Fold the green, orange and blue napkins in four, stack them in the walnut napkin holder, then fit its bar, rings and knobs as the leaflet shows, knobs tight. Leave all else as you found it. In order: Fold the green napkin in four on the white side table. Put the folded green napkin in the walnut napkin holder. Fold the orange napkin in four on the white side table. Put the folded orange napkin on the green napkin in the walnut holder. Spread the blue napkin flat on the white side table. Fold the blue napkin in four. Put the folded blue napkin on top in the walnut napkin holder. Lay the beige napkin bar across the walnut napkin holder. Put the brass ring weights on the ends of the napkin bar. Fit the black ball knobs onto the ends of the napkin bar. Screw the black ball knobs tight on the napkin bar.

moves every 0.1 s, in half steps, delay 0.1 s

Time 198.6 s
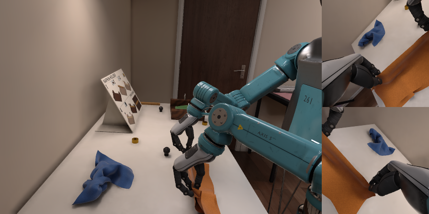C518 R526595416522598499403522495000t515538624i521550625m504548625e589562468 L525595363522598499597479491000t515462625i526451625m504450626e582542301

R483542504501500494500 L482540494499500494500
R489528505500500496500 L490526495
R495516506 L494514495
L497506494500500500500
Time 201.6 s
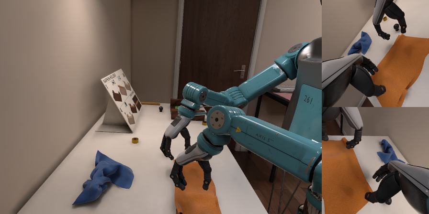C518 R520594408519598504413519454046t515516624i521578625m504577626e584556465 L530593370519598495585481451046t515484624i521423625m504423625e582542300

R498492460491436509500 L540494540509564507500
R504496458491436509500 L532498541509564507500
R510500459491436509500 L526500541509564509500
R514504459491436509500 L520504540509564509500
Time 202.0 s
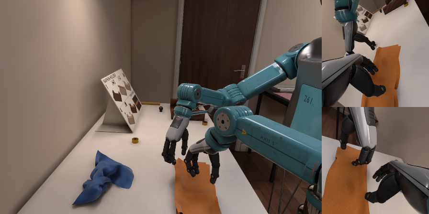C518 R520592400510599505443510418046t515516624i521578625m504577626e581553462 L537592379510599495554490416046t515484624i521423625m504423625e582542300

R518506460491436509500 L516506540509564507500
R517506466491442507500 L515506536507558507500
R513504471493452507500 L513504529507548507500
R510502479495466506500 L508502521505536507500
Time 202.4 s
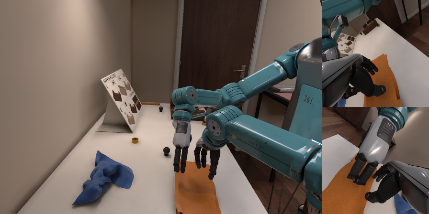C518 R523593392503600502479503402046t515516624i521578625m504577626e579551458 L541593386503600497517497402046t515484624i521423625m504423625e580543304

R508502485496478504500 L505502515504524504500
R503502494498488502500
R500500498 L502500502
L500500500500500500500
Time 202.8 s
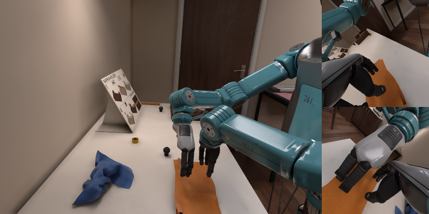C518 R524594389500600500498500400046t515516624i521578625m504577626e578550455 L542594390500600500498500400046t515484624i521423625m504423625e579543307

hold
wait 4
R500500502
hold
hold
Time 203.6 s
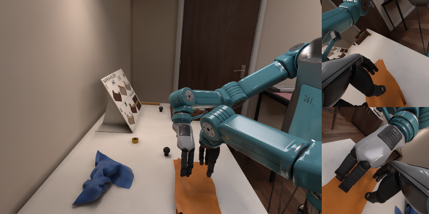C518 R524594389500600500498500400046t515516624i521578625m504577626e578550455 L542594390500600500498500400046t515484624i521423625m504423625e579544307

hold
R498508498500504500500 L496508496500504500500
R494516495500506500500 L493516491500506500500
R493528493500508500500 L491528489500508500500
R491536493500510500500 L491536489500510500500
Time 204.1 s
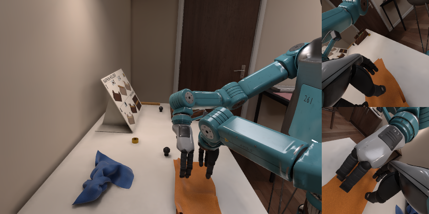C518 R523596388500600500495500400046t515516624i521578625m504577626e579551454 L541596388500600500495500400046t515484624i521423625m504423625e580545308

R492542495500508500500 L493542489500508500500
R494540497500506500500 L493540491500506500500e501508510
R498532498 L496532496
R500522500 L498522500
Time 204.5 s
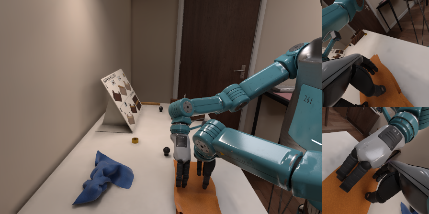C518 R522603387500600500490500401046t515516624i521578625m504577625e579552451 L539604387500600500490500401046t515484624i521423625m504423625e580547310

R500514500 L500516500
R500512500 L500510498
Rm500501500
Rt499501500 Lt500499500
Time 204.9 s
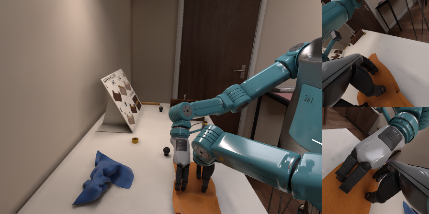C518 R522606387500600500489500401046t516515624i521577625m504576625e580552450 L539606387500600501489501401046t515484624i521423625m504423625e580547311

hold
Ri500500501 Li499499500m500499500
Rt499502500m500500501 Li499500500m500501500
Rt500506500i500496500m500496500 Lt500495500i500504500m500505500
Ri500495500
Ri500494500m500495500 Li500504500
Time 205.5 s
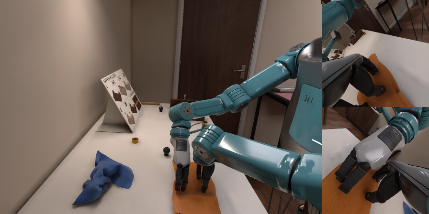C518 R522606387500600500489499401043t515517624i521576626m504575625e580552450 L539606387500600501489501401043t515483624i521425625m504426625e580547311

Rt500505500i500495500m500496500 Lt500496500i500504500m500505500
Rt500505500i500495500m500496500 Lt500496500i500504500
Ri500494500m500496500 Li500504500m500504500
Rt500505500i500494500m500496500 Lt500496500i500504500m500505500
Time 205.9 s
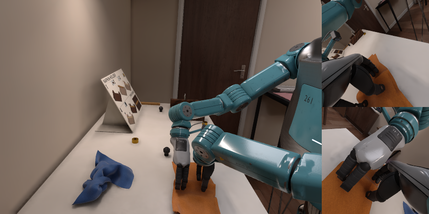C518 R521606387500600500489500401035t515520625i521570626m504570625e580552450 L539606387500600501489501401035t515480624i521429625m504431625e580547311

Rt500505500i500494500m500496500 Lt500496500i500504500
Rt500506500i500494500m500496500 Li500504500m500505500
Rt500506500i500494500m500496501 Lt500496500i500504500m500505500
Rt500506500i500494500m500496501 Lt500496500m500505500
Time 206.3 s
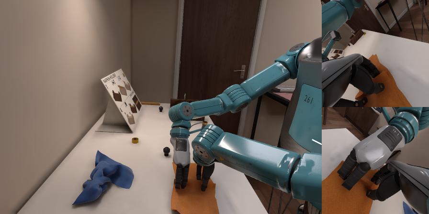C518 R521606387500600500489500401025t515524625i521563626m504565625e580552450 L539606387500600501489500401028t515477624i521433625m504436625e580547311

Rt500506500i500494500m500495500 Lt500496500i500503500m500505500
Rt500506500i500494500m500494500 Lt500496500i500503500m500505500
Rt500506500i500494500m500494500 Lt500495500i500503500m500505500
Rt500507500i500493500m500495500 Li500503500m500505500
